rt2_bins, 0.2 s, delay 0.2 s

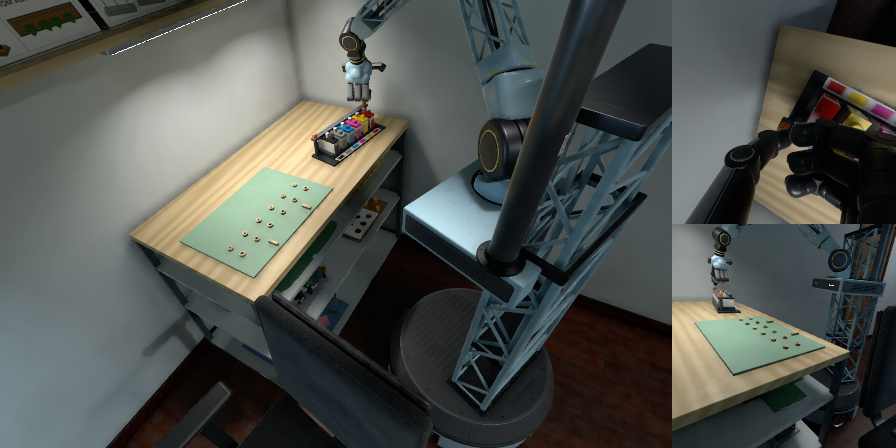R 833 -215 962, 20 -30 -93, -53 77 -36, 0, tips 0 0 176, 30 14 133, 0 15 132, -30 14 133. Base. Camera -237 684 1606, 60 -38 -70, -61 -79 -9

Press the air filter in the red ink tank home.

0 123 132 122 128 128 128 255 128 128 128 128 128 128 128 128 128 128 128 128 128 128 128
